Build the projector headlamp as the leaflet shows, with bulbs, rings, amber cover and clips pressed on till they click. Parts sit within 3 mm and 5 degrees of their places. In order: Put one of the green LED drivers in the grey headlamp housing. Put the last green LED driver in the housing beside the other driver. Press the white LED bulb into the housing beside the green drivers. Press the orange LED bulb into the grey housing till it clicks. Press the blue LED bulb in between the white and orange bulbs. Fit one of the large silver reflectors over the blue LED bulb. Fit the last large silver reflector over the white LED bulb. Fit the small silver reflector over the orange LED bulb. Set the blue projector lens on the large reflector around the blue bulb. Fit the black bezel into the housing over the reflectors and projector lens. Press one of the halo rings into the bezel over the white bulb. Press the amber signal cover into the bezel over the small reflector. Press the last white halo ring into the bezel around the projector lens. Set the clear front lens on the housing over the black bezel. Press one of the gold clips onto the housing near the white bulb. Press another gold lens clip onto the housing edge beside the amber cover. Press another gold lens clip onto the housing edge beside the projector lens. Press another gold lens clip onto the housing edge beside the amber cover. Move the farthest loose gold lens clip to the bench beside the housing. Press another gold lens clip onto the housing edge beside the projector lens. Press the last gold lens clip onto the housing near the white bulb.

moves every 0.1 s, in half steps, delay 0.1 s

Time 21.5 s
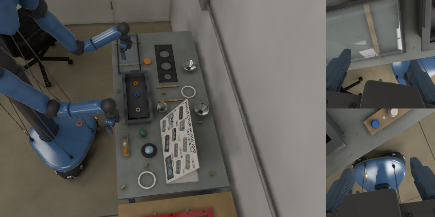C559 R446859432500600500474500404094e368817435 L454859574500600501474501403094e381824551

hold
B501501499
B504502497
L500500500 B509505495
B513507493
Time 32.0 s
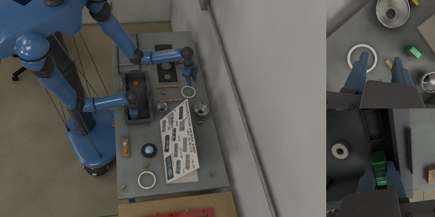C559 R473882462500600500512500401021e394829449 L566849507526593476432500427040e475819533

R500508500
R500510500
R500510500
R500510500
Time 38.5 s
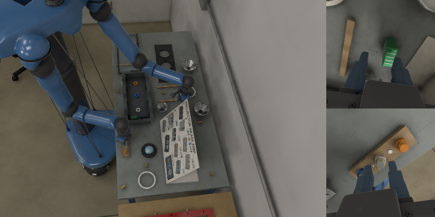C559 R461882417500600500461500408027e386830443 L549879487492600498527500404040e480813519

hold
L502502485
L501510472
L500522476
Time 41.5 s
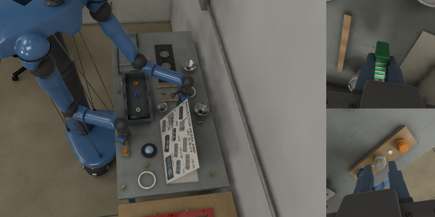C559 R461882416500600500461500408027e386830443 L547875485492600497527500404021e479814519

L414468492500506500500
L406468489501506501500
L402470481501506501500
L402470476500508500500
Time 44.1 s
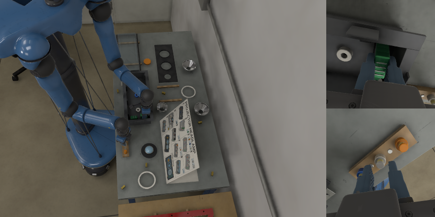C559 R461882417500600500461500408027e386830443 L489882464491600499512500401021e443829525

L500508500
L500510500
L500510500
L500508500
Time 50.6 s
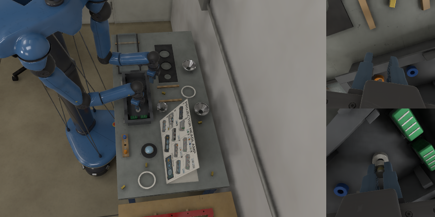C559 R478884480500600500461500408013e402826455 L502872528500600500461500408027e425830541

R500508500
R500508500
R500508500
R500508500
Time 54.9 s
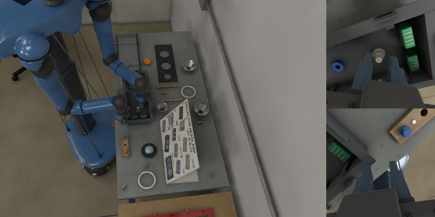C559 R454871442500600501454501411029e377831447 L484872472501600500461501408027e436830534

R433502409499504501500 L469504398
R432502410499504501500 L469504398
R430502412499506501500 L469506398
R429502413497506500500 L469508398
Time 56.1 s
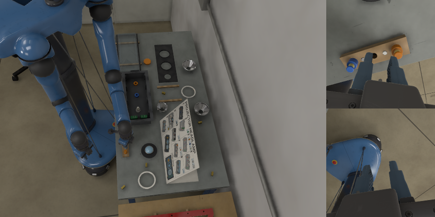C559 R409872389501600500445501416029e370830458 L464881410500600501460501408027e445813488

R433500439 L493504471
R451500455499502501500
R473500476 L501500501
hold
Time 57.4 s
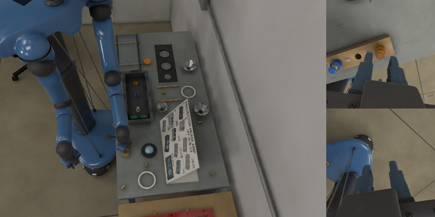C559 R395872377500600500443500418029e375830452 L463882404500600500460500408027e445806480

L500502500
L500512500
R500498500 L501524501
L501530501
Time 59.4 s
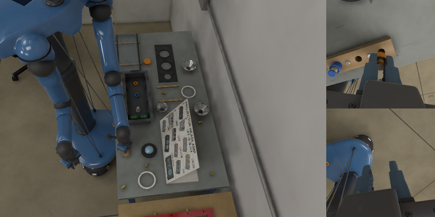C559 R396872377500600500443500418029e375830452 L463882405500600500460500408013e445807481

L505462568500506500500
L507470591501506499500
L508474601501506499500
L508472604501508501500
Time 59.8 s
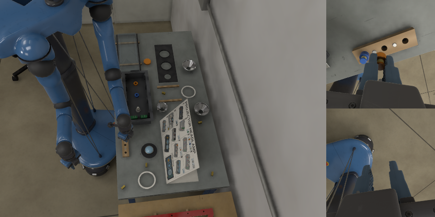C559 R396872377500600500443500418029e375830452 L465873424501600499457500410013e442821501

L508474604501508501500
L509476602503506500500
L509484602501506499500
L508494604501506499500
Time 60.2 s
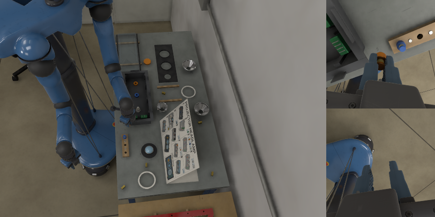C559 R396872377500600500443500418029e375830452 L467868446500600499452499412013e439828519

L508510607503506500500
L508522604501508501500
L508532601500508500500
L508536598500506500500
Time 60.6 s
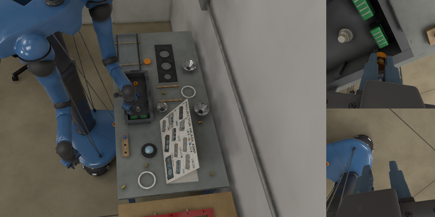C559 R396872377500600500443500418029e375830452 L468871466500600499448499415013e434830533

L508536598501506499500
L507536594501506499500
L505530577
L503522557500502500500
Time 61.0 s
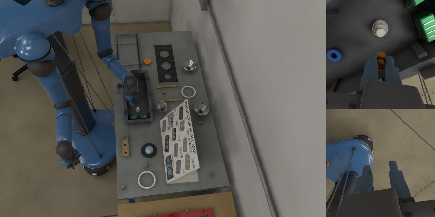C559 R396872377500600500443500418029e375830452 L470879487500600500444500417013e424830549

L503512530
L501504510501502499500
hold
L501500499500500500500
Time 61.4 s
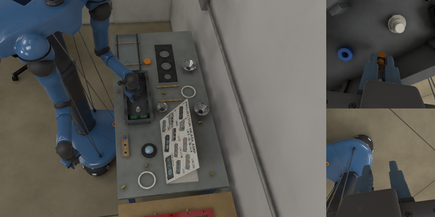C559 R396872377500600500443500418029e375830452 L470881493500600500443500418013e419829554

hold
B500501501
B498506508
B494516520
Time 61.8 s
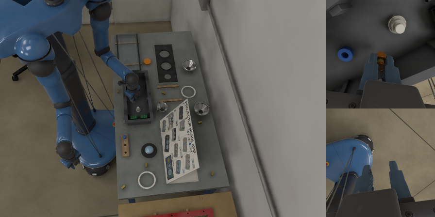C559 R397872377500600500444500417029e376830453 L471881494500600500444500417013e419829555

L500500503 B489527533
B486535542
B484539545
B485537544
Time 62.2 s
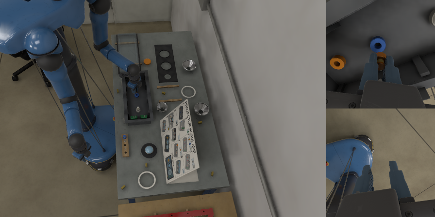C559 R411872391500600500452500412029e382830462 L473881514500600500452500412013e416829567

B488530537
B492520526
B496509512
hold
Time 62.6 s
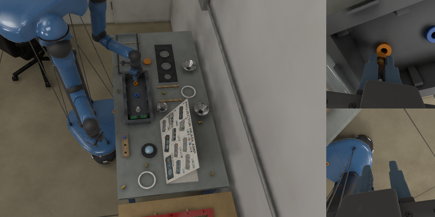C559 R424871409500600499461499408029e388830477 L473881538500600499461499408013e410829585

hold
hold
hold
hold
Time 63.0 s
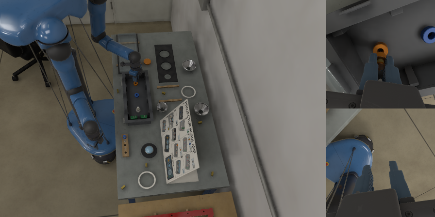C559 R423872406500600500461500408029e388830477 L473881535500600500461501408013e410829585

hold
hold
hold
hold
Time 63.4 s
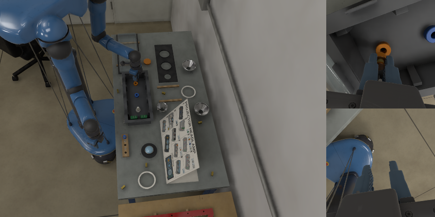C559 R423872408500600500461500408029e388830477 L473881536500600500461500408013e410829586

R521506511 L497506494
R541510525 L496510493
R559514538 L497508497
R573518544 L499502499
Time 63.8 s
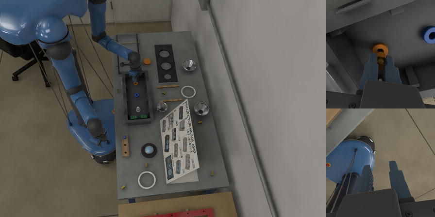C559 R429874411500600500461500408029e387830477 L472883535500600500461500408013e410829586

R580522546
R583522546
R581520548
R579520545
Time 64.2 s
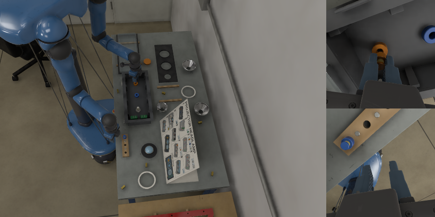C559 R447878421500600499461499408029e388830475 L472883535500600500461500408013e410829586

R565516538
R547510528
R526506514501500499500
hold
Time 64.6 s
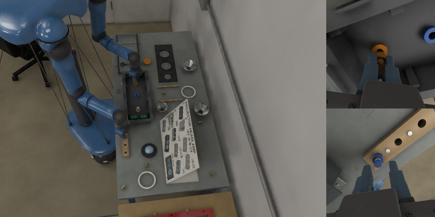C559 R459882429500600499461499408029e392831471 L472883535500600500461500408013e410829586

hold
hold
R500498500
hold
L501500501
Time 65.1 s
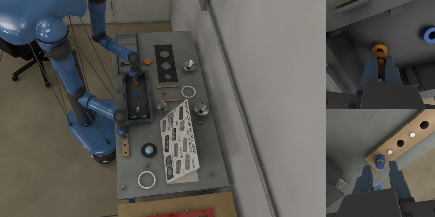C559 R460882429500600500461500408029e392831471 L472883535500600500461500408013e410829586

R500498500
hold
hold
hold
hold
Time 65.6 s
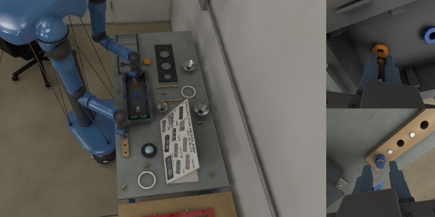C559 R460881429500600500461500408029e392831471 L472883535500600500461500408013e410829586

L500502503
L500506503
L500508500
L500508500
L500508500
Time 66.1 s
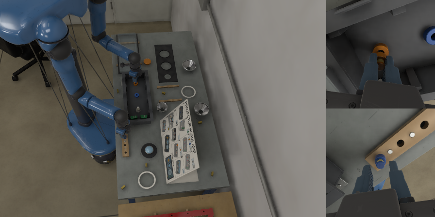C559 R460881429500600500461500408029e392831471 L472884535500600500461500408013e410829586

L500508500
L500508500
L500508500
L500508500
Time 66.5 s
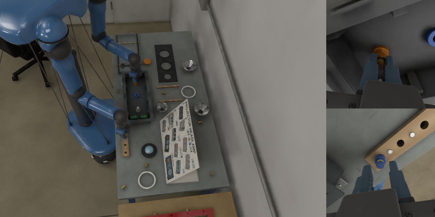C559 R460881429500600500461500408029e392831471 L472886535500600500461500408013e410829586

L500506500
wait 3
L500502500
L499506501
L499510501
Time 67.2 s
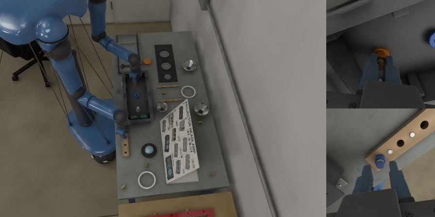C559 R460881429500600500461500408029e392830471 L472887535500600500461500408013e410829586

L499514501
R501500501 L497520503
L498524504
L498528504
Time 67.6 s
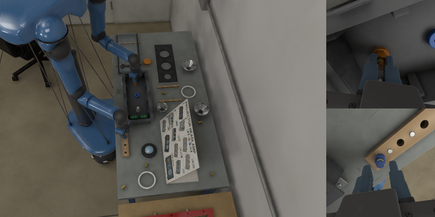C559 R460881429500600500461500408029e392830471 L472888535501600500461500408013e410829586

L497532506
L497536506
L503500500500500500500
L501500501500500503500
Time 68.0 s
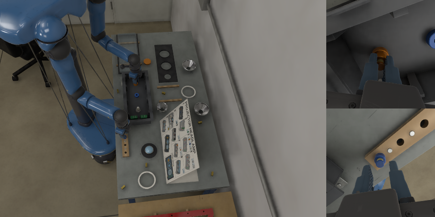C559 R459881429500600500461500408029e392830471 L472888535502600499461500408013e410829586

hold
hold
hold
hold
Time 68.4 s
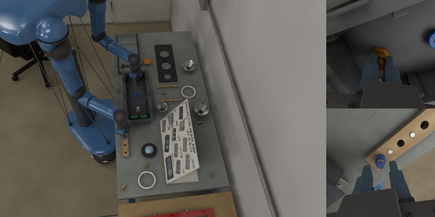C559 R460881429500600500461500408029e392831471 L472888535500600500461500408013e410829586

R501516501 L500500503501500501500
R501530501
R499534501
R499530501
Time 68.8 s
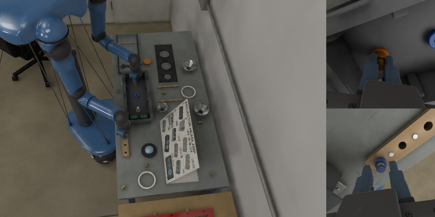C559 R460887429500600500461500408029e392831471 L472888535500600500461500408013e410829586

R499518501
hold
hold
R501500501500500500471
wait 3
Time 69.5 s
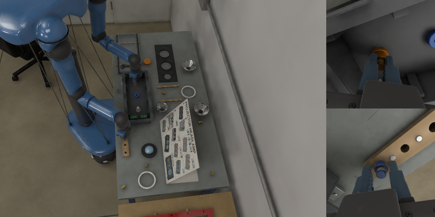C559 R460889429500600500461500408029e392831471 L472888535500600500461500408013e410829586

hold
hold
hold
hold
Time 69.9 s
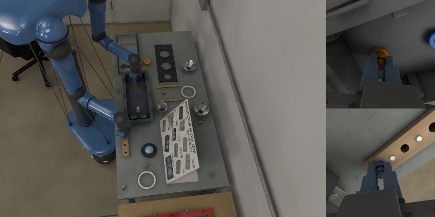C559 R460889429500600500461500408013e392831471 L472888535500600500461500408013e410829586

hold
hold
L500500503500500500510
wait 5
R500486500 L500486500
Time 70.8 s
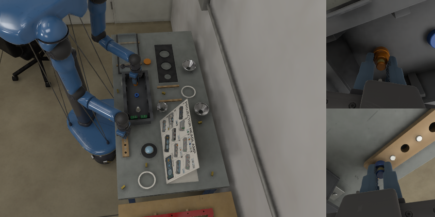C559 R460889429500600500461500408013e392831471 L472888536500600500461500408023e410829586

R500462503 L501462501
R502444511 L514444503
R504436529 L531438510
R509434549 L550440517
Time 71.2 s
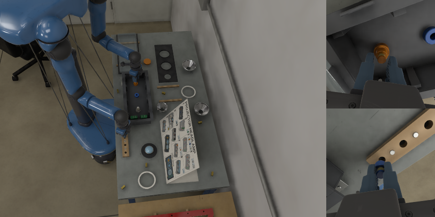C559 R460880431500600500461500408013e391831472 L475879536500600500461500408023e412829584

R514438566 L568444522
R518450579 L582458525
R517466587 L591476528
R517482593 L592494530501502499500
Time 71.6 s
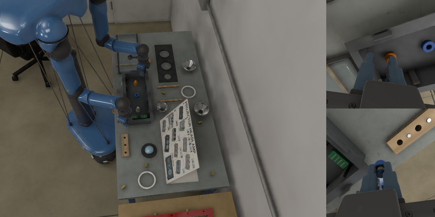C559 R463869444500600499461500408013e391831472 L488869540500600499462499408023e420830577

R518496597 L595506530
R519510599 L595512530
R519520599 L596514531
R521526597 L596516531
